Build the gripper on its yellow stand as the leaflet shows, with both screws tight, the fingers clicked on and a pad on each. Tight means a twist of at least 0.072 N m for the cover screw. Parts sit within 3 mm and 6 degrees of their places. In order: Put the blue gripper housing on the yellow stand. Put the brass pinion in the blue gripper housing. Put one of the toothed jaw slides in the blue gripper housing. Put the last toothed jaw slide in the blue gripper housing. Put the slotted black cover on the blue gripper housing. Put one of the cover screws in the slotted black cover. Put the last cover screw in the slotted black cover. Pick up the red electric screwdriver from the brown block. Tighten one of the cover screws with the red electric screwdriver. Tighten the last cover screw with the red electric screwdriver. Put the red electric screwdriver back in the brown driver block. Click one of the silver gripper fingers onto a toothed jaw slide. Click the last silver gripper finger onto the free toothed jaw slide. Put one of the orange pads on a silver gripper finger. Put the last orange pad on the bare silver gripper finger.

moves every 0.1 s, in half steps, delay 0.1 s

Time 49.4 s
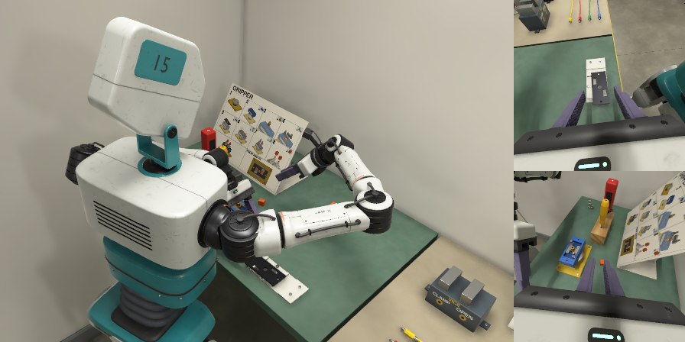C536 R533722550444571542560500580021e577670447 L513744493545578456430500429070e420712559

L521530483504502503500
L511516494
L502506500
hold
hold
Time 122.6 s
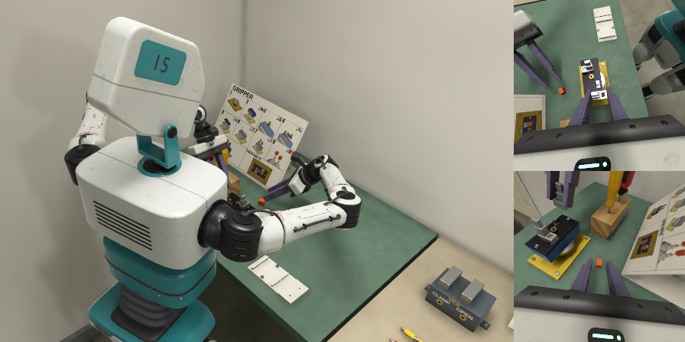C536 R524754564435569530542500591034e567690471 L486739550533587463426500433034e389671570

L538504478500492500500
L525510484500494500500
L512514492
L505512497
L500504500
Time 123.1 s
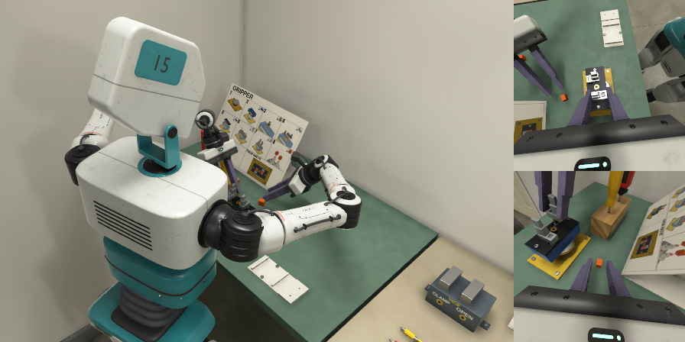C536 R524754564435569530542500591034e567690471 L494741545535587464429499429034e396671571

hold
hold
hold
L502502500500498500500
L502506500
L500508500
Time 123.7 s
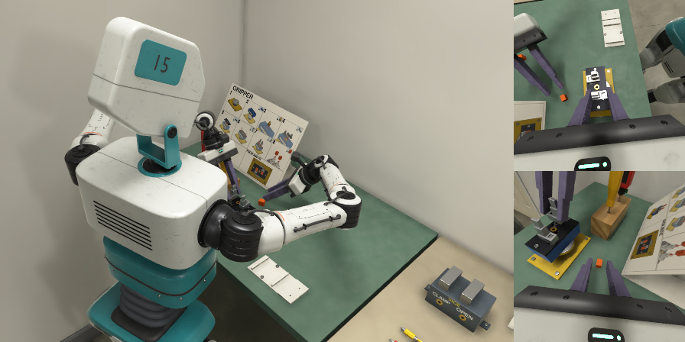C536 R524754564435569530542500591034e567690471 L494742545535587465430500429034e396671571

L500510500
L500510500
L500510500
L500510500
L500510500
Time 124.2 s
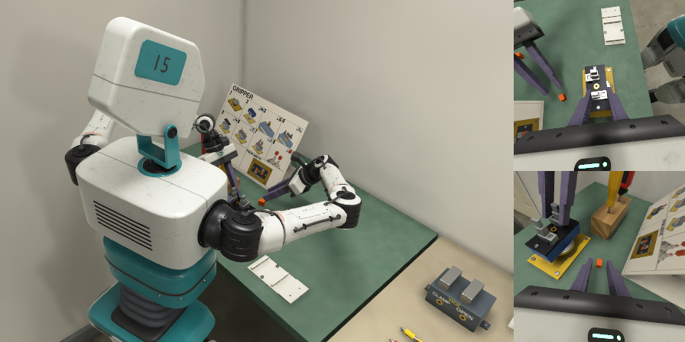C536 R524754564435569530542500591034e567690471 L494744545535587465430500429034e396673571

L500506500500498500500
L498504498500496500500
L498502498500496500500
L498502498500496500500
hold
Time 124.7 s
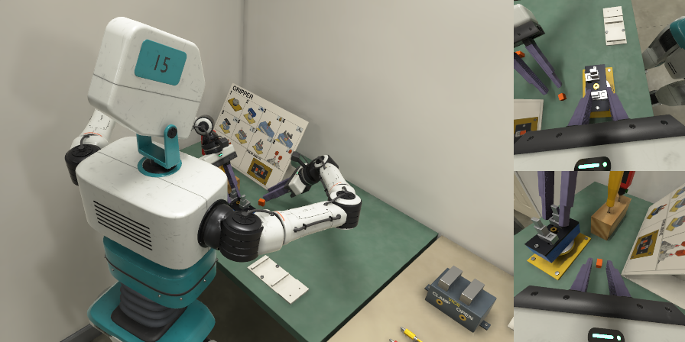C536 R524754564435569530542500591034e567690471 L494745545537586465431500427034e396673571

hold
L498502498500500502515
L498502498500500502514
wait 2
L500500500
hold
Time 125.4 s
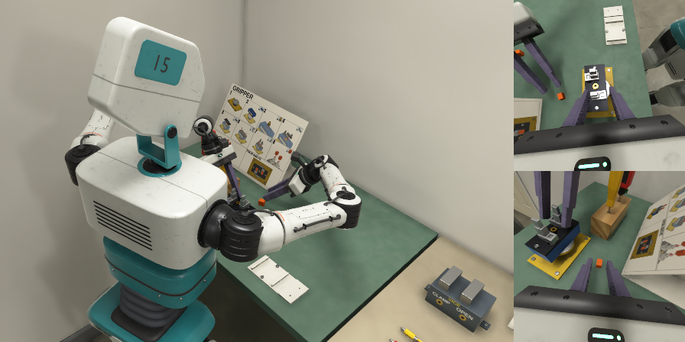C536 R524754564435569530542500591034e567690471 L494745545536587466432499427048e395673571

R498502500 L500496502
R491514505 L498484502
R484528510500502500500 L495470503
R478534513500504500500 L495456507e488476498
R478536513 L492442511e488468496
